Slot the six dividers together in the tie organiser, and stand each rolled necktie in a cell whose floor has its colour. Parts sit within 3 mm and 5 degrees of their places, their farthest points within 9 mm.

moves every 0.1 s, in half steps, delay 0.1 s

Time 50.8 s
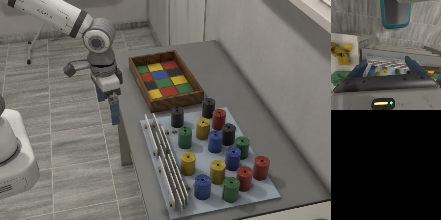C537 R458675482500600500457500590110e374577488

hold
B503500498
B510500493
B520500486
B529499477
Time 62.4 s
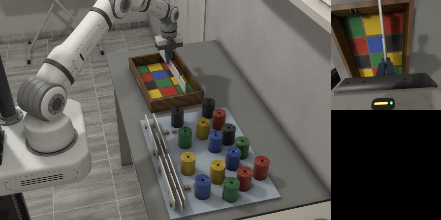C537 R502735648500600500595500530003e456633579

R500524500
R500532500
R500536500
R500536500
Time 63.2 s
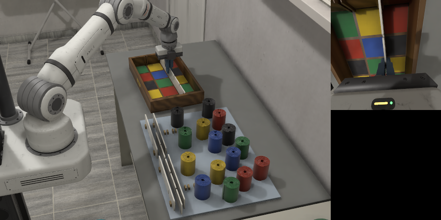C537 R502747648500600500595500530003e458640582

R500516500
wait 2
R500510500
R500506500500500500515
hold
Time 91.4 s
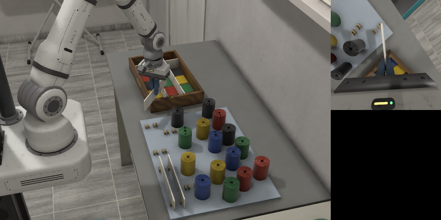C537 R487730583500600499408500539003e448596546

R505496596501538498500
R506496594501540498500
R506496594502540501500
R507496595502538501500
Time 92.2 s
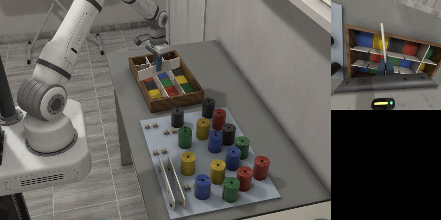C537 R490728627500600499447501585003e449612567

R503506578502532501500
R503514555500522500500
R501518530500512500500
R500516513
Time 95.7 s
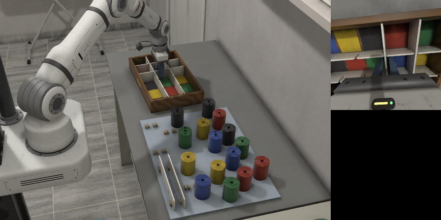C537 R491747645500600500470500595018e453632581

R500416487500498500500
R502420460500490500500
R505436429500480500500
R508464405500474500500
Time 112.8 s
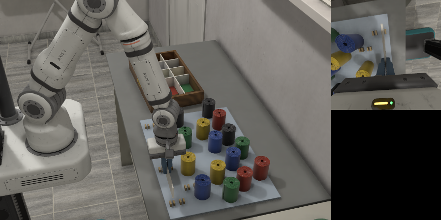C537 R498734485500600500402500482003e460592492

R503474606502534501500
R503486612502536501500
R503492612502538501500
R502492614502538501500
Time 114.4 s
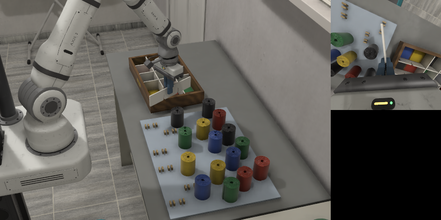C537 R501724579500600499438500578003e452595539

R503494612500538500500
R502500610502536501500
R503518595503532499500
R503534578503526499500
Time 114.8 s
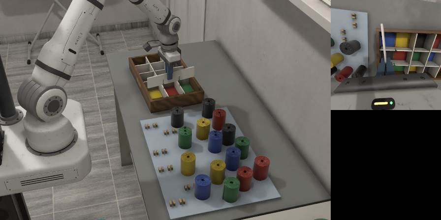C537 R501723603500600500461500592003e453602551

R502540546502514501500
R500536517500506500500
R499522502
R500512500
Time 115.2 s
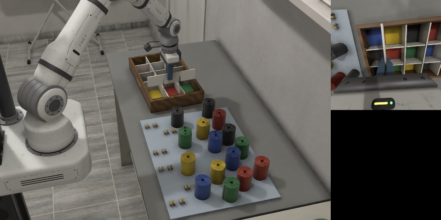C537 R501731611500600499470500595003e456609559

hold
R501500498
hold
hold
R501506498
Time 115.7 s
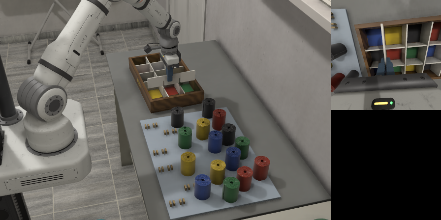C537 R501732611500600500470500595003e456610560

R501514498
R501516498
R500516500
R498518499
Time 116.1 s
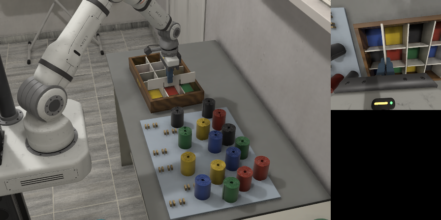C537 R502735611500600500470500595003e457611561

R500520500
R500524500
R500530500
R500536500
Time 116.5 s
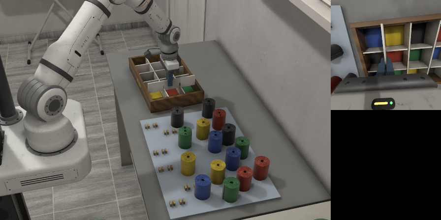C537 R502739611500600500470500595003e458614562

R500534500
R500530500
R500526500
R500522500
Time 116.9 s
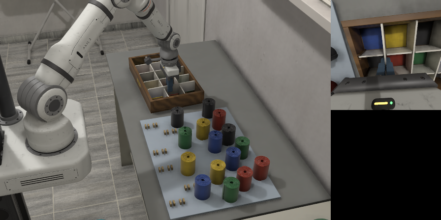C537 R502746611500600500470500595003e460618565

R500518500
hold
R500518500500498500500
hold
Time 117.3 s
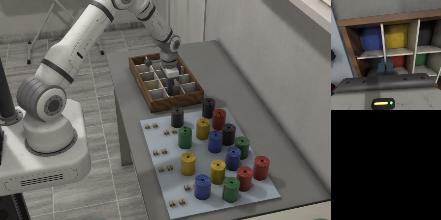C537 R502747611500600500470500595003e461619565

hold
R500512500
R500506500500500500515
hold
hold
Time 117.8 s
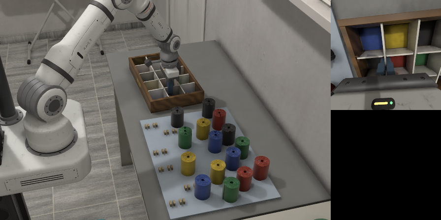C537 R502748611500600500470500595009e461619565

hold
R499494497
R499480497
R500460500
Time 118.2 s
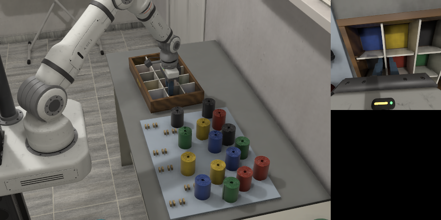C537 R502747611500600500470500595018e461619565

R500436500
R501418492500498500500
R505420463500494500500
R507434434500490500540
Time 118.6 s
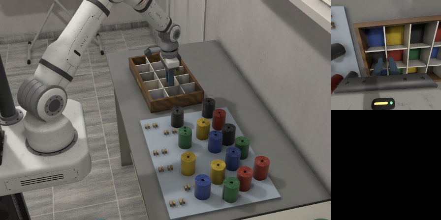C537 R502733609500600500469500595018e457612561

R511460412500488500540
R513482398500486500540
R515496392500486500537
R515500392497486501500
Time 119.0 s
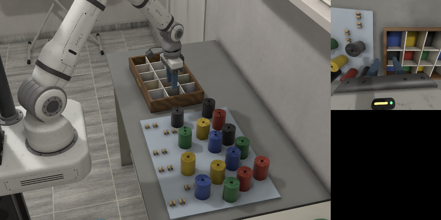C537 R504726590500600501460499592043e455601548

R514502394497484501500
R514504394500484500500
R512504393500484500500
R514502394498486499500
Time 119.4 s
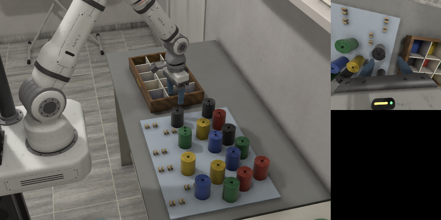C537 R507726567500600501450499587067e457596537

R514502394498486499500
R515502392498484499500
R513502392498484499500
R514502394500486500500
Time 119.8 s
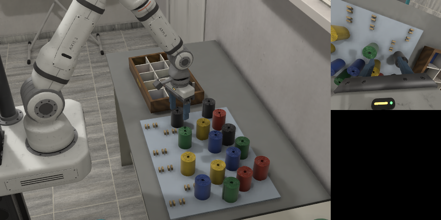C537 R510727545500600500440500580067e459594526

R514502394500486500500
R515502392498484499500
R514502394498484499500
R513504396498486499500
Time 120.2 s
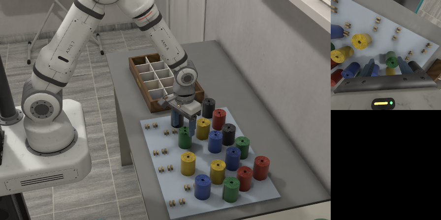C537 R513727522500600501432499573067e460592514

R513508402498488499500
R510512416498488499500
R508516445500492500500
R503520474500496500500
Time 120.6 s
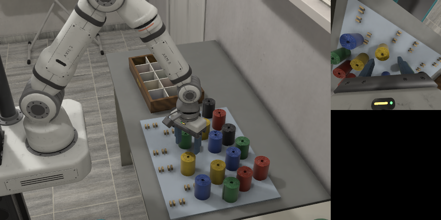C537 R516729503500600500425500566067e463593504

R502516490
R501510498
R500504500
hold
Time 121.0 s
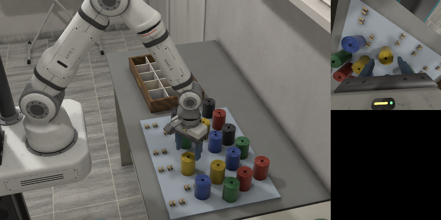C537 R516732501500600501425500566067e466595502

hold
hold
R500514500
R499528502
R499532502
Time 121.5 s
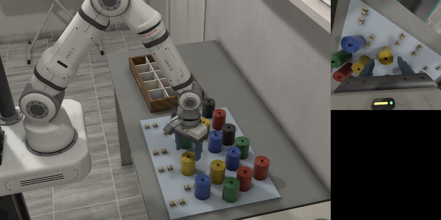C537 R516733501500600500425500566067e466596502

R500524500
R498514499
R500508500498500499480
R500506500
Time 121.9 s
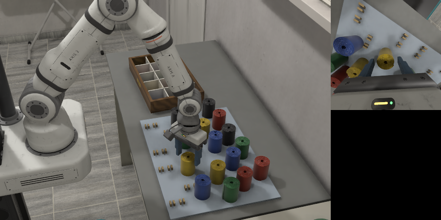C537 R516739501500600500425500566067e470599502

R500504500500500500500
hold
R500500500
hold
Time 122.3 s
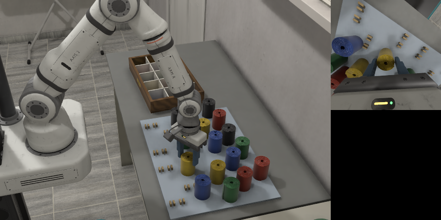C537 R516740501500600500425500566049e471599502

hold
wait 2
R500480500
R499456502
R497428507
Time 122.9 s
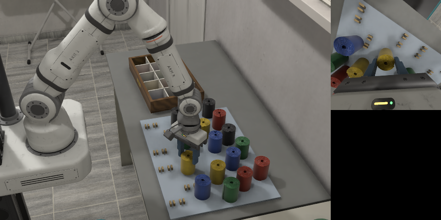C537 R516737501500600500425500566049e470599502

R494414517
R487422546
R477444579
R474472599
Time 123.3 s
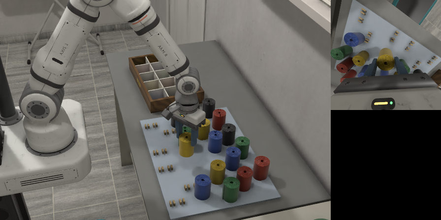C537 R514721508500600500425500566049e458590505

R472490605
R471500607
R470502608
R470504608
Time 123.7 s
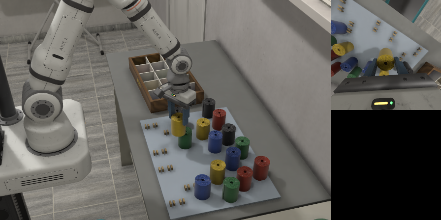C537 R508719530500600499425501566049e452587514

R471504607
R471504607
R470502608
R472502609
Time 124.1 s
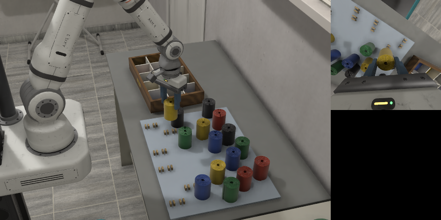C537 R501719553500600499425501566049e449588524

R472502609
R472504609
R470502608
R471502607
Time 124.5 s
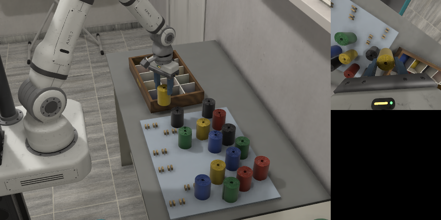C537 R495720576500600499425501566049e448591536

R471502607
R471502607
R471502607
R472506598
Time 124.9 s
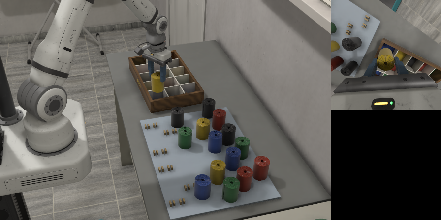C537 R489720598500600499425501566049e446595547

R477512585
R485516558
R493520531
R498516510502500501500
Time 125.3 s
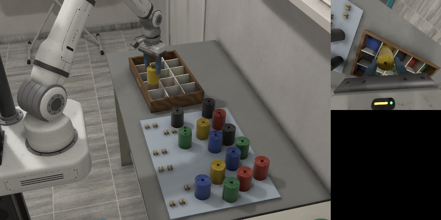C537 R485723614500600499425501566049e445601557

R499510502
hold
hold
hold
R500514500
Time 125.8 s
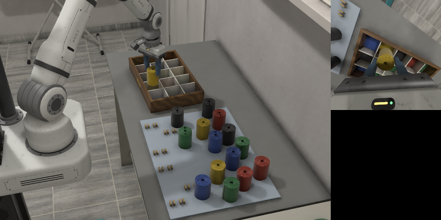C537 R485725615500600500425500566049e445603559

R500532500
R500548500
R500554500
R500548500
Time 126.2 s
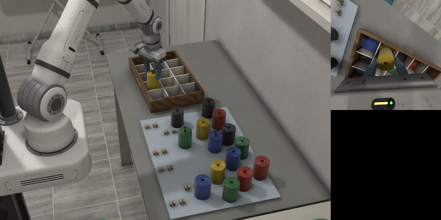C537 R485731615500600500425500566049e447606562

R500536500
R500522500
R498514499
R500508500
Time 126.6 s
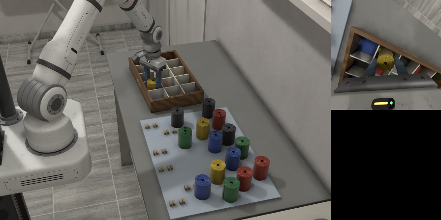C537 R485739615500600500425500566049e450610565

hold
hold
R500500500
hold
hold
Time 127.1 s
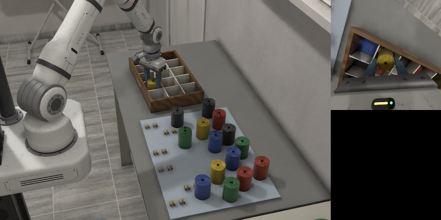C537 R485740615500600500425500566049e450610565

hold
R500500500500500500512
hold
hold
hold
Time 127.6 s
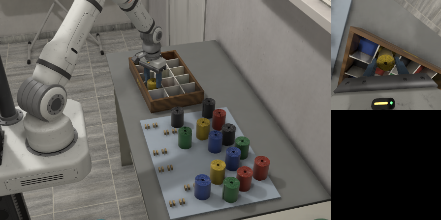C537 R485740615500600500425500566056e450610565

R500494500
R500478500
R502456494
R506432479
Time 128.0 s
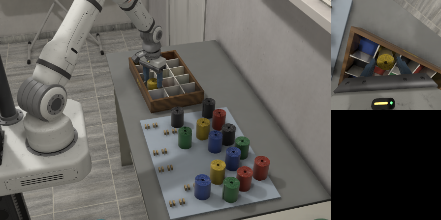C537 R485738615500600500425500566061e449609564

R515428454500498500506
R527448427500496500500
R537474407500496500500
R540494400499496502500
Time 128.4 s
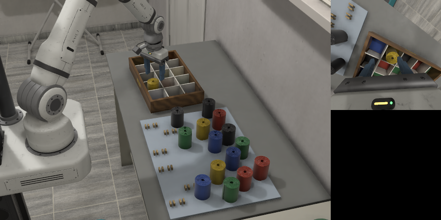C537 R488725606500600500424500565067e447600554

R538504397498496499500
R539508395498494499500
R540506398500494500500
R540506398500496500500
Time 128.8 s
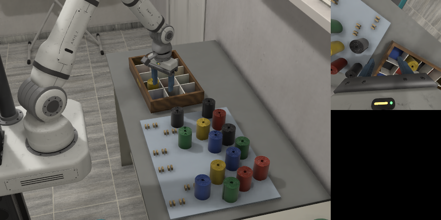C537 R496725584500600500421500562067e451596543

R540506398498496499500
R538506397498496499500
R538506397498496499500
R538506397498494499500
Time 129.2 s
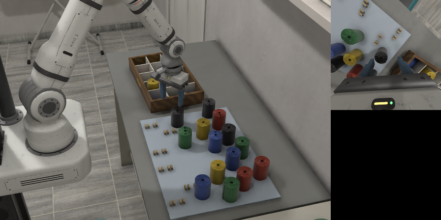C537 R505726562500600500419499559067e456594533

R538508399
R535510406500496500500
R528516425
R517520453498498499500
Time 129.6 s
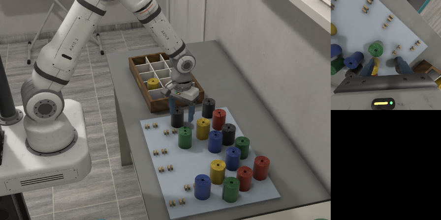C537 R513728541499600500417499556067e461594522

R510520478
R505514493
R501508498
R497504501
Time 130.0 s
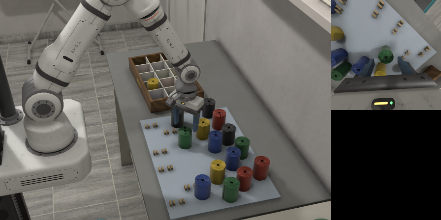C537 R515732534500600500417500556067e465596520

hold
hold
hold
R498514499
